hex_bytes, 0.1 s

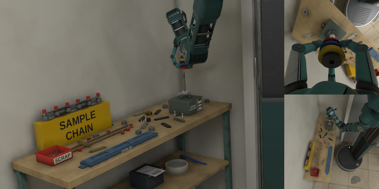R 176 343 1978, 0 100 0, -56 1 -83, 52, tips 0 -36 152, 28 16 152, -29 17 152. Base. Camera 571, -2 23 97, 100 8 0

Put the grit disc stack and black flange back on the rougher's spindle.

7E78278347FE7FC7E8BFF800800800800800800800800800800800800
